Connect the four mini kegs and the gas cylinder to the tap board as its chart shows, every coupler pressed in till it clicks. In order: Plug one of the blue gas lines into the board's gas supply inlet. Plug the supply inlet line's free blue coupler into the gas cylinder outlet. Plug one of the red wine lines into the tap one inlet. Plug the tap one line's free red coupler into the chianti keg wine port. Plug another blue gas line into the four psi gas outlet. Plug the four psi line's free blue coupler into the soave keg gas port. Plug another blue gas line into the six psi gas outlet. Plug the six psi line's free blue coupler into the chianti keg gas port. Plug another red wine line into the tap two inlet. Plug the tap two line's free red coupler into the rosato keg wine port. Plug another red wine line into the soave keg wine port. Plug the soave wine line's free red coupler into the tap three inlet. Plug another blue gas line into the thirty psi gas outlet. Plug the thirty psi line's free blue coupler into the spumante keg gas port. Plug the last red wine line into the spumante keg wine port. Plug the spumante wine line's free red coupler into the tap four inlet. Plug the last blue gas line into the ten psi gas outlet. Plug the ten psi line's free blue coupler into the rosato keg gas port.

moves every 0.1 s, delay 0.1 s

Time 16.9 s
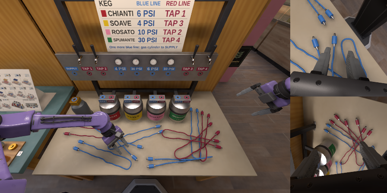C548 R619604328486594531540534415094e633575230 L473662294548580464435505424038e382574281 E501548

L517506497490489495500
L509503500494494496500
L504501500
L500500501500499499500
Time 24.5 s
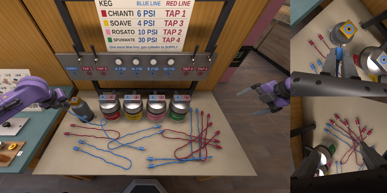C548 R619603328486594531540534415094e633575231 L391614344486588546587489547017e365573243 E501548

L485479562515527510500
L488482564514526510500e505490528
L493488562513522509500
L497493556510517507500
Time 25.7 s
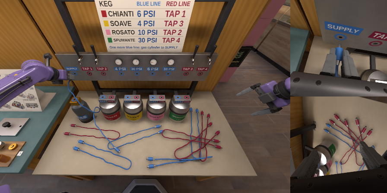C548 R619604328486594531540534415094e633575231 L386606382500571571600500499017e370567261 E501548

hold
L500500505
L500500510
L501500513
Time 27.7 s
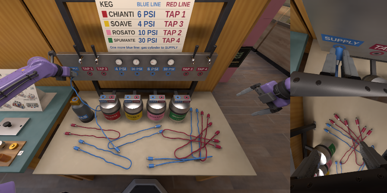C548 R619604329486594531540534415094e633575232 L386606391500570571600500499017e375566270 E501548

hold
L502500505501500499500
L501500502500500500500
R501502502 L501500501
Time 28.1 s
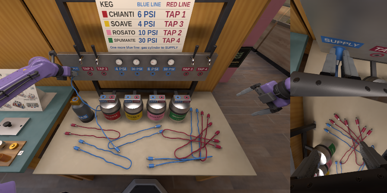C548 R619603329486594531540534415094e633575232 L386606392500570571600500499017e375566270 E501548

R501501501 L501500501
hold
R500500501
hold
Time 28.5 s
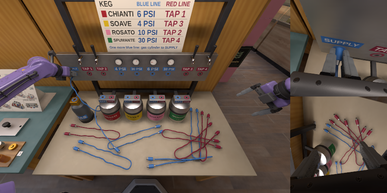C548 R619604328486594531540534415094e633575231 L386606391500570571600500499017e374565269 E501548

L500500501500500500500
hold
hold
hold
L500500500
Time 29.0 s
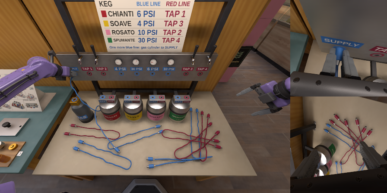C548 R619604328486594531540534415094e633575231 L386606390500570571600500499017e374565268 E501548

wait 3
L500500500500500500521
hold
hold
L500497497
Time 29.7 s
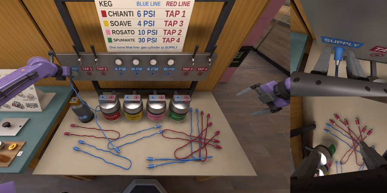C548 R619604328486594531540534415094e633575231 L386606390500570571600500499038e374565268 E501548

L501491491
L501483481500500499500
L500476469
L499473458499495495500
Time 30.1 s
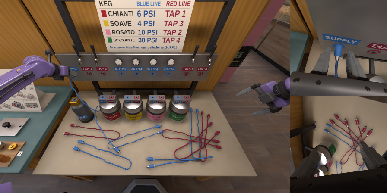C548 R618604328486594531540534415094e633575230 L386601384501570571600500499038e371565263 E501548

L499473451498488490500
L500478450496480484500
L500484453495475481500
L501490458495472479500
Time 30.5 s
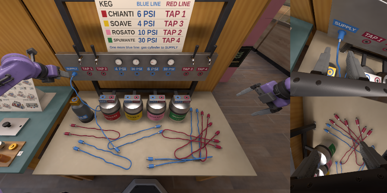C548 R619604328486594531540534415094e633575231 L386593367498573569597484520038e366568250 E501548

L502495461495471478500
L503498464495470478500
L504500466495470478500
L505501468496469479500
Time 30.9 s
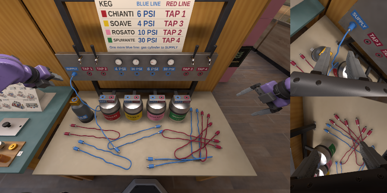C548 R619604328486594531540534415094e633575231 L386592354494577563575462554038e365572242 E501548

L506503469496469479500
L507505471497469479500
L508506472497469479500
L508508474497468480500
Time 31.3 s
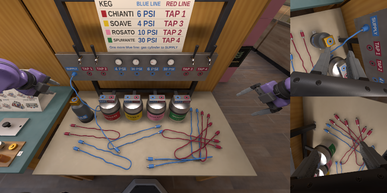C548 R618604328486594531540534415094e633575231 L389593343492581558538449577038e364575237 E501548

L509509475497468480500
L510511476497468480500
L512512477497468480500
L513514478496467481500
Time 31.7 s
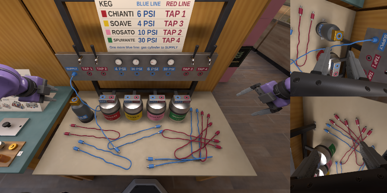C548 R619604328486594531540534415094e633575231 L392596334491585552491447585038e364577234 E501548

L514515479496467482500
L515517480496468482500
L516518481496468483500
L518520482496467483500
